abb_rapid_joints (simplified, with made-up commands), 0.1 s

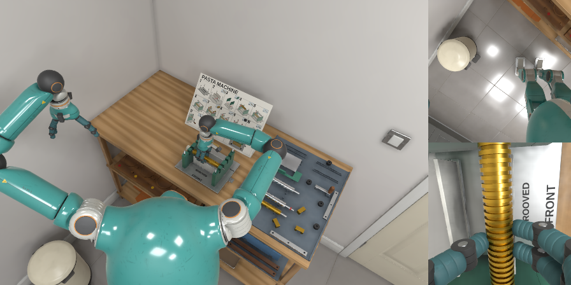R joints 92 59 -72 105 -86 88 103, 457 -153 98, 0 0 -100, -81 59 1, 18, tips 0 -17 144, 12 18 146, -12 18 146. L joints 150 93 -98 102 -52 115 -46, 331 330 407, 0 0 -100, 0 -100 0, 126, tips 0 75 145, 12 -74 147, -12 -74 147. Torso joints 469. Base. Camera -384 -96 1249, 63 -7 -78, -4 -100 6
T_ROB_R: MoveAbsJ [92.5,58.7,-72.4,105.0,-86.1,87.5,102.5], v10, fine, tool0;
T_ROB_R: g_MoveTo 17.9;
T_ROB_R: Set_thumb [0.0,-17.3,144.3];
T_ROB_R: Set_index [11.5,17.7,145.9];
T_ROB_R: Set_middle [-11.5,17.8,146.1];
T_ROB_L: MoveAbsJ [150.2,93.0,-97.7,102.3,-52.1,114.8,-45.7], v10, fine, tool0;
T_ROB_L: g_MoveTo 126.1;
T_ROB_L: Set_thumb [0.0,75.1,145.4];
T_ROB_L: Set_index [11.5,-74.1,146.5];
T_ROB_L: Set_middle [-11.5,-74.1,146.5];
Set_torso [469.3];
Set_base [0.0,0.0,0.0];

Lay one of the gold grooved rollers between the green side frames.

T_ROB_R: MoveAbsJ [92.4,58.8,-72.5,105.1,-86.2,87.5,102.5], v10, fine, tool0;
T_ROB_R: g_MoveTo 4.6;
T_ROB_R: Set_thumb [0.0,-18.3,144.3];
T_ROB_R: Set_index [11.5,16.7,145.9];
T_ROB_R: Set_middle [-11.5,16.8,146.1];
T_ROB_L: MoveAbsJ [150.2,92.9,-97.6,102.3,-52.1,114.8,-45.7], v10, fine, tool0;
Set_base [0.0,-0.1,0.0];
